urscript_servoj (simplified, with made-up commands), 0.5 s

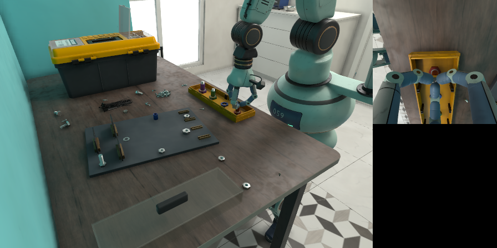R joints 10 6 144 5 18 19, 251 -48 36, 0 -1 -100, 84 -55 0, 8, tips 0 -12 132, 10 6 132, -10 6 132. Torso joints 161. Base. Camera 835 505 453, -46 -71 -53, -83 55 -1
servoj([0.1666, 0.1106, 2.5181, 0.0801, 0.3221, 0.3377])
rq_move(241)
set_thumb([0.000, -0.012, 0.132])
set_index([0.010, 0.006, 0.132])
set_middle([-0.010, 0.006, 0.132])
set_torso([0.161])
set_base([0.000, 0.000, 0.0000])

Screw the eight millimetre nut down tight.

servoj([0.1678, 0.1131, 2.5207, 0.0865, 0.3149, 1.4363])
rq_move(255)
set_thumb([0.000, -0.009, 0.130])
set_index([0.007, 0.004, 0.130])
set_middle([-0.007, 0.004, 0.130])
